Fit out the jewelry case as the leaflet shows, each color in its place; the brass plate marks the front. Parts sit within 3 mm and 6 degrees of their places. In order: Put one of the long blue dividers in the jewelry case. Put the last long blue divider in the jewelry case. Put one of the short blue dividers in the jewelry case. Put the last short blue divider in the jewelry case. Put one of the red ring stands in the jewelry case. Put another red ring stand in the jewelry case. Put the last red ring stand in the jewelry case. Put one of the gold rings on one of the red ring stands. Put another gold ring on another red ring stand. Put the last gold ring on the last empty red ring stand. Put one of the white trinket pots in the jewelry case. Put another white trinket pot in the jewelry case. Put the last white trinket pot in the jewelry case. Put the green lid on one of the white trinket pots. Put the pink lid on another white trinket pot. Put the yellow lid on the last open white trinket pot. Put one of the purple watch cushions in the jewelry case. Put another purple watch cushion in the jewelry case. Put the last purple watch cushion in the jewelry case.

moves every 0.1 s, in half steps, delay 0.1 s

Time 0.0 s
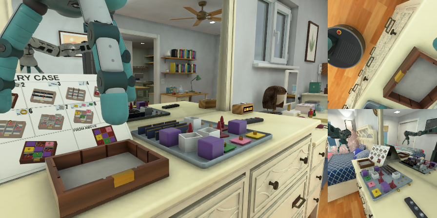C509 R478502300500600500440500580148t500416653i573542653m427542653e532449328

hold
B505500500
B518500500
B533500501
B540500501
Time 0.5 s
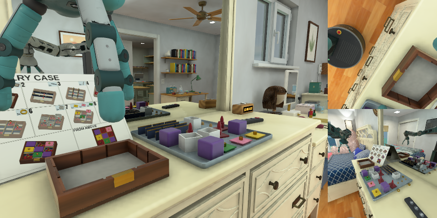C509 R475501304499600501440499580148t500416653i573542653m427542653e528449333

B536500501
B522500501
hold
hold
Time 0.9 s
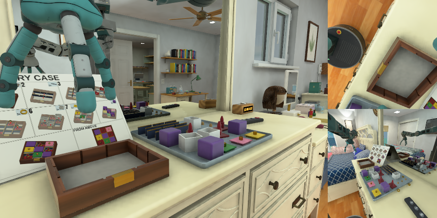C509 R466503316501600499440501580148t500416653i573542653m427542653e522449341

hold
hold
hold
hold
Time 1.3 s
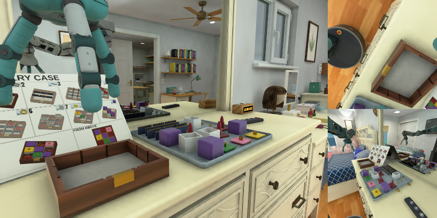C509 R469501311499600500440499580148t500416653i573542653m427542653e522449340

hold
hold
hold
R499504504499502501500t500503500i497498500m503498500
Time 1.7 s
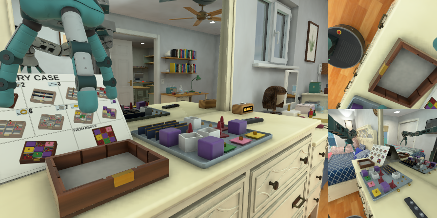C509 R468502314500600500440500580148t500416653i573542653m427542653e522449341

R484514523496504504500t500509500i493496500m507496500
R467530549493502510500t500512500i490494500m510494500
R458542567493498516500t500510500i491495500m509495500
R457550586499486521500t500507500i491495500m509495500
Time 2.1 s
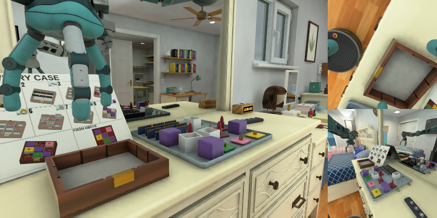C509 R463506319495600497441500581130t500427653i564537653m436537653e522449344

R460548597505474527500t500505500i491495500m509495500
R466546603509458531500t500505500i491495500m509495500
R473542604513448529500t500506500i491495500m509495500
R480534599516438527500t500507500i490495500m509495500
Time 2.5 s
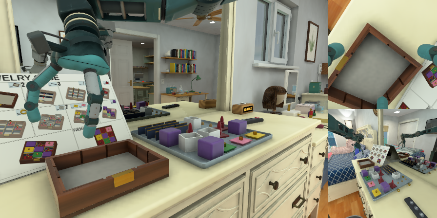C509 R455516339477597497426484565109t500434653i553531653m447531653e521450354

R488528596517432522500t500508500i490494500m510494500
R498520592517430517500t500508500i490494500m510494500
R506514589517428511500t500508500i490494500m510494500
R513510587516428507500t500508500i490494500m510494500
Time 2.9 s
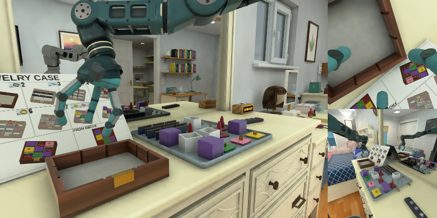C509 R453521360465593493408467521085t500444653i541524653m458524653e522454362

R520506591514428503500t500508500i489494500m511494500
R525502598513428501500t500511500i489494500m511494500
R529500603511430500500t500512500i489493500m511493500
R535500605510432498500t500512500i489493500m511493500
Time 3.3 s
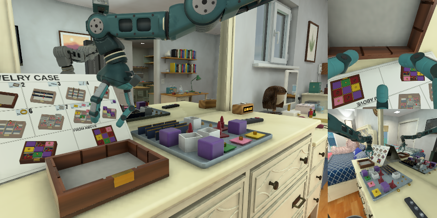C509 R457523379469594484411465470057t500456653i529517653m471517653e524456370

R538498605508434497500t500513499i490494499m510494499
R541496608507436498500t500513499i494497499m506497499
R544496611508438500500t500513500i497498500m504498500
R548500612510440501500t500503500i498499499m502499499
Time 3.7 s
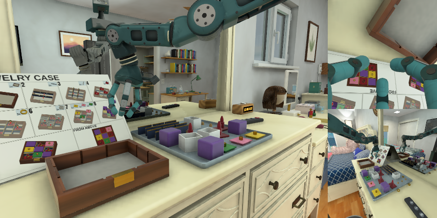C509 R465522402479595477435469431030t500472652i518511652m481511652e528459381

R548500612510440501500t500505498i490494496m510494496
R548504609510438501500t500502500i499500500m501500500
R549508605511438503500t500504499i497498499m503498499
R550512601514436503500t500512495i488493493m512493493
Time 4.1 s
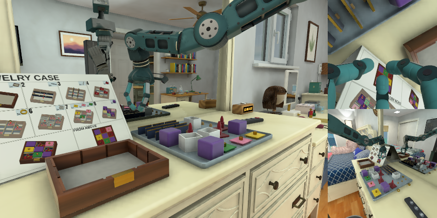C509 R477523428490597476477474406020t500478652i514508651m486508651e536466393

R550514598518434501500t500500501i503502501m497502501
R547518589521432498500t500500501i501500501m499500501
R547522581524434495500t500496503i509505504m491505504
R541522570524436492500i505503502m495503502
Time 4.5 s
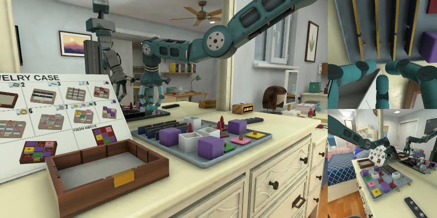C509 R486526445499599485518486403015t500481651i512507651m488507651e543471398

R535522559522440491500
R526520545520450491500
R519516532517462491500
R512514520511476494500
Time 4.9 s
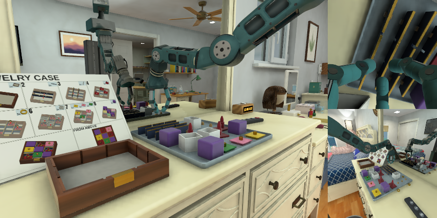C509 R493530457508600502554497416022t500480652i517510652m483510652e549476400

R506512508506486497500
R503508503504494498500
hold
hold
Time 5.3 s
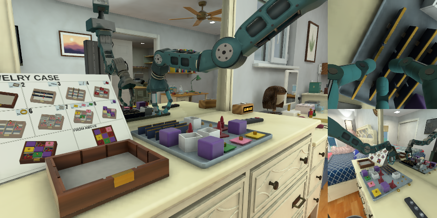C509 R494532459510599507561500421022t500480652i517510652m483510652e550478399

hold
R499508499499500501500
R497516500497500503500
R496528499494500506500
R493532499495500509500
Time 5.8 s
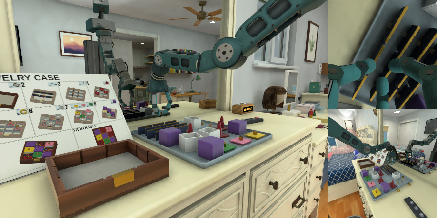C509 R494535459509599506561499421022t500480652i517510652m483510652e551478400

R496530499496500507500
R497518500
R499508499499500501500
hold
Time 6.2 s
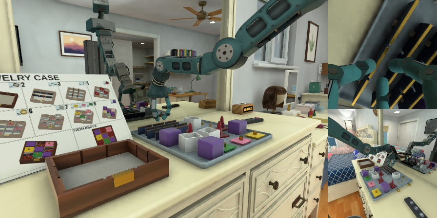C509 R493540459505600504561500421022t500480652i517510652m483510652e551478400

hold
hold
R500516500
R500532500t500502500i498499500m502499500
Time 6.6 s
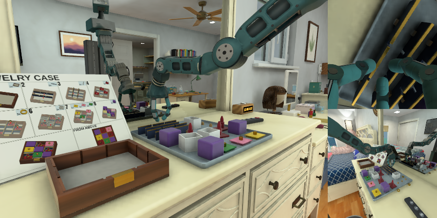C509 R492540459505600503562500421022t500480652i517510652m483510652e551478400

R500536500t500505500i496498500m504498500
R500530500
R500520500t500505500i496498500m504498500
R500512500t500505500i496498500m504498500
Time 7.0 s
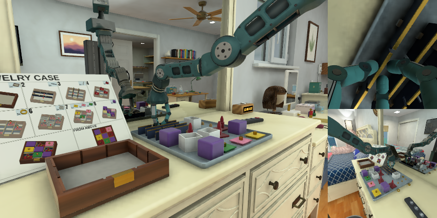C509 R493547459505600503562499421014t500485652i514508652m486508652e550477401

R500504503t500505500i496498500m504498500
R500502503t500499500i496498500m504498500
Rt500499500i495497500m499500500
hold
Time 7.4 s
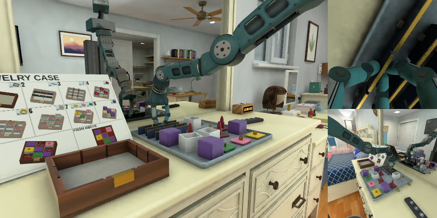C509 R492548459505600503562500421008t500486653i510506653m490506653e550476402

Ri495497500
R500500497t500506498i495497497m506497498
R501500496t500512494i488493492m514492493
Rt500517490i482489486m520489487
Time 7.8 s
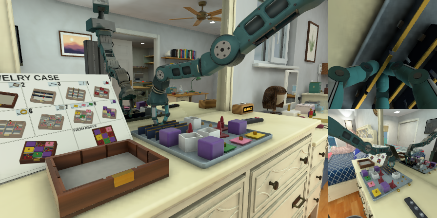C509 R492548459505600503561500421005t500486653i507504653m491505652e550476402

Rt500517491i481489486m517490488
hold
R500498500i483490487
R500488500
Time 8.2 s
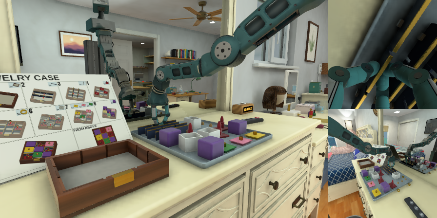C509 R492548459505600503562500421001t500487652i506503652m494504650e550477401

R501476499
R501460496
R498446487
R491438463500502500500
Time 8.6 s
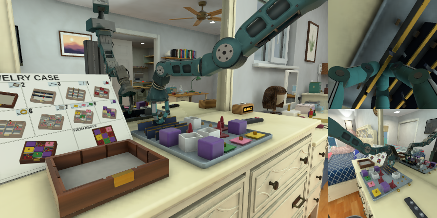C509 R492542458505600504561500421001t500487652i506503651m494503650e551478400

R484444435
R478456407499502501500
R473466386499502501500
R470476375
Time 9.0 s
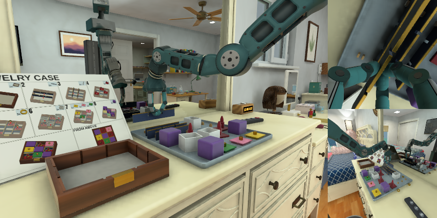C509 R489531443503600503560501420001t500487652i506503651m494503650e552484393

R470484372500502500500
R470490372
R470494375497500500500
R469498373
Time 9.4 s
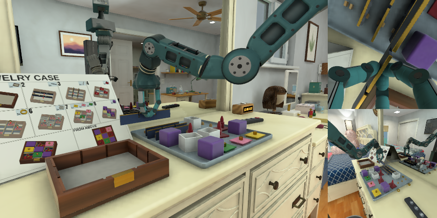C509 R483528417503600504560501420001t500487652i506503651m494503650e551490379

R470500372499500501500
R470500372499498501500
R470502372
R470504375499498501500
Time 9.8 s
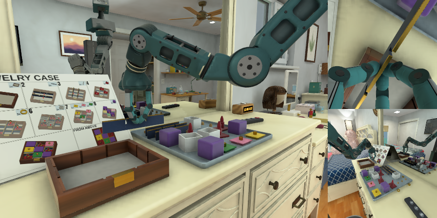C509 R476528387502600503561501420001t500487652i506503651m494503650e548491364

R472506376
R472510382499498501500
R475512390
R480516409
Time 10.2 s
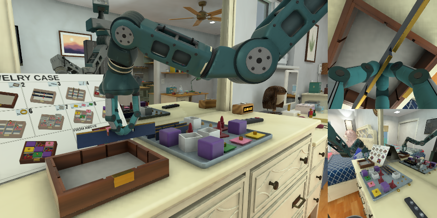C509 R471530365501600503561502421001t500487652i506503651m494503650e545489355

R483518431499500501500
R491520461
R495518482
hold
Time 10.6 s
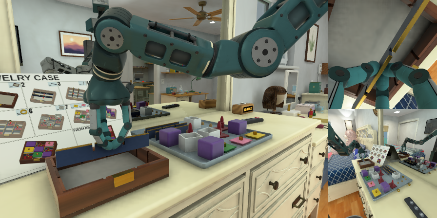C509 R468533352500600502561502421001t500487653i506503651m494503650e543486348

R500504500
hold
hold
R501502501504500504500
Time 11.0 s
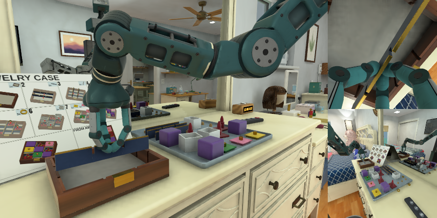C509 R468534352500600502561501421001t500487653i506503651m494503650e543486347

R501504501507502507500
R503506500
R503506500
hold
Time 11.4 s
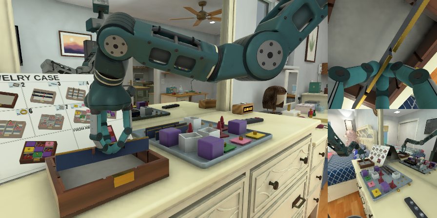C509 R468535352497600505560506421001t500487653i506503651m494503650e545487347

hold
hold
R500502500501500501500
R500504500
R500506500
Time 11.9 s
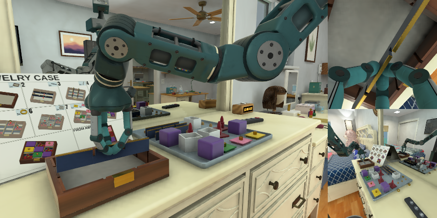C509 R468536352497600506560507421001t500487653i506503651m494503650e545488347

R499508501
R499508501
R500506500
R501504501
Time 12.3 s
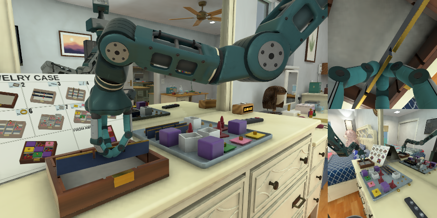C509 R468538352497600506560507421001t500487653i506503651m494503650e545488347

R504504501
R503504503501500499500
R500504500504500496500
R499506499504500496500i483490487
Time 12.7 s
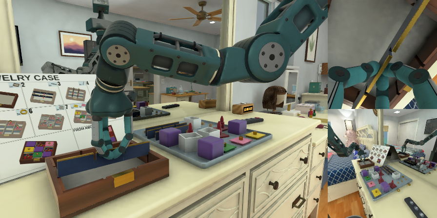C509 R468539352497600506560507421001t500487653i505503651m494503650e545488347

R499506499503500494500
hold
hold
hold
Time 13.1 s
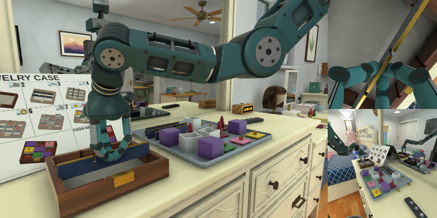C509 R468540352500600508561506421001t500487653i505503651m494503650e543486346

R500506500
R500514500
R500518500
R500520500
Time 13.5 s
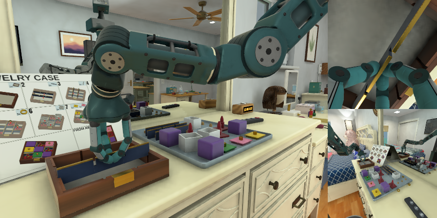C509 R468541352500600508561506421001t500487653i505503651m494503650e543486346

R500520500
R500518500
R500516500
R500512500
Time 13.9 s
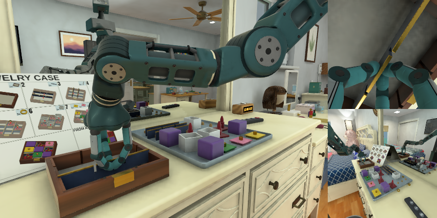C509 R468546352500600508561506421001t500487653i505503651m494503650e543486346

R500508500
R500504500
hold
hold
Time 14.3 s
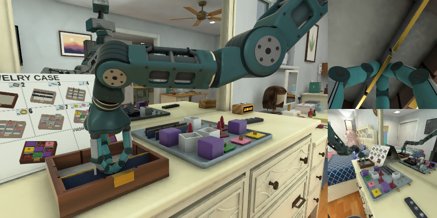C509 R468547352500600508561506421001t500487653i505503651m494503650e543486346

Rt500513493i487492491m512493492
R500498500t500504498i495497497m504498498
R500496500t500499500i501500500m499500500
R500492500t500499500m499501500
R501482501t500499500i501501500m499501500
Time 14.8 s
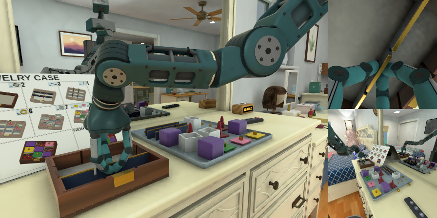C509 R468547352500600508561506421004t500485653i507504652m493504651e543486346

R501472501t500498499i502501499m498501499
R503464508t500495499i506504500m495503500
R507460518t500498500m497502501
R518462548t500497500i508504501m494504502
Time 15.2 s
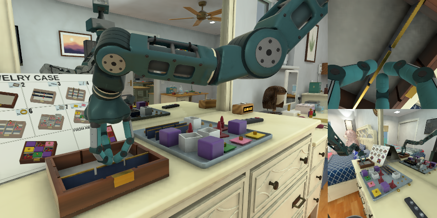C509 R468540353500600508561507421012t500481652i511506651m489506650e544486346

R530468576497498500500t500499500
R540478602496498502500m496503501
R546484616496498502500
R548490621496500502500
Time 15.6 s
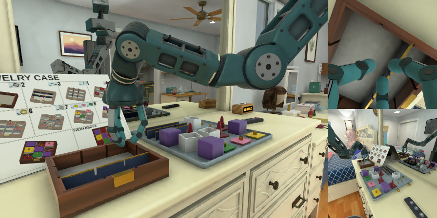C509 R476534373499600506561505421022t500480652i517510652m484509652e551494357

R548492621496500502500m499501500
R548496621496500502500
R547500622496500502500
R547502622496500502500
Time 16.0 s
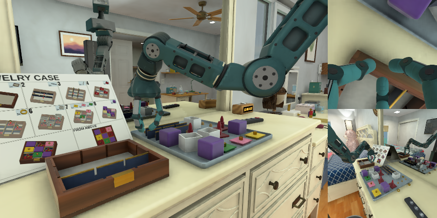C509 R485533395498600503561504421023t500480652i517510652m483510652e557497365

R548502623496502502500
R547502622496502502500
R547506619496500502500
R544510614497500503500
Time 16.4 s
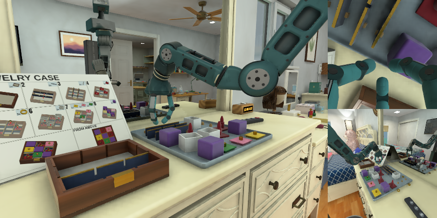C509 R495534424497600499561501421023t500480652i517510652m483510652e563498380

R542512604497500503500
R534516586
R525520563499500501500
R515522536
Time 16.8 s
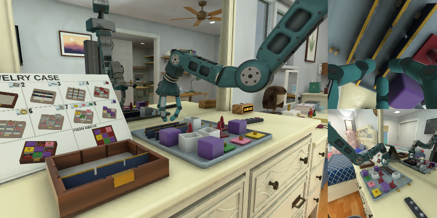C509 R502537441495600497561500421023t500480652i517510652m483510652e565496387

R507520515
R500512503
hold
hold
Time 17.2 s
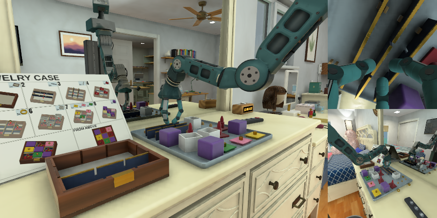C509 R503540444495600496561500421023t500480652i517510652m483510652e566495389

hold
R500516500500498500500
R500530500t500503500i498499500m502499500
R500536500t500505500i496498500m504498500
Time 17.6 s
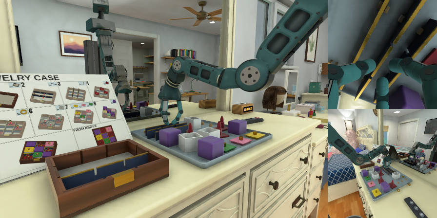C509 R503542444495600496562500421023t500480652i517510652m483510652e566496389

R500530500t500505500
R501520499t500505500i496498500m504498500
R500510500t500505500i496498500m504498500
R499504501t500505500i496498500m504498500
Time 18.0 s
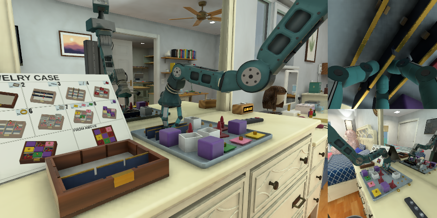C509 R503548444495600496562500421012t500486652i513507652m487507652e567496389

R497502503t500500499i496497500m504497500
Rt500499500i495497500m499500500
Ri494497499
R501500499i494497499
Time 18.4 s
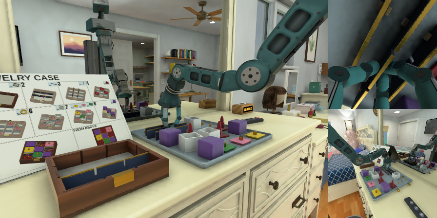C509 R503548444495600497562500421008t500486653i509505653m489506653e566496389

Rt500507497i492495495m509495496
R501500499t500513493i486492490m517490491
Rt500518490i481489485m521488487
hold
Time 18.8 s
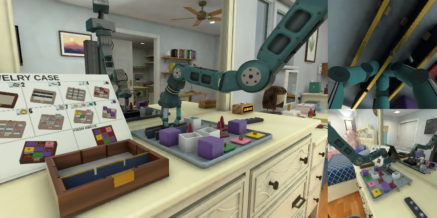C509 R503548444495600497562500421001t500487652i506503652m494504650e567496389

hold
R500490500
R500478497
R498458496
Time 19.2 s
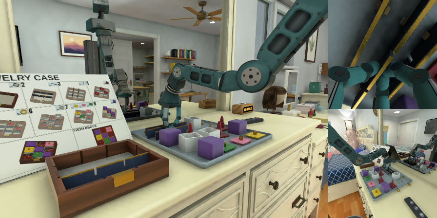C509 R503546444495600497562500421001t500487652i506503652m494503650e566496389

R496444490
R484438473
R471444450
R456452422499500501500
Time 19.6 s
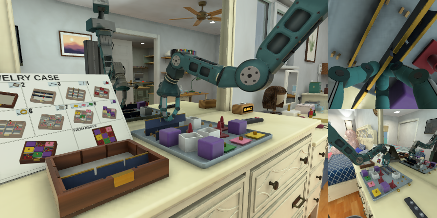C509 R501536440495600497562501421001t500487652i506503652m494503650e565496388

R444464402500498503500
R440476392
R437484390500498503500
R438490391502498504500
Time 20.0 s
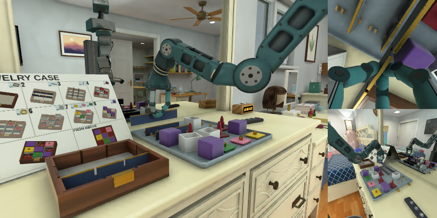C509 R490529420493600497562502422001t500487652i506503651m494503650e560496381

R438496391
R440500390500500503500
R438500388500500503500
R438502388502500504500
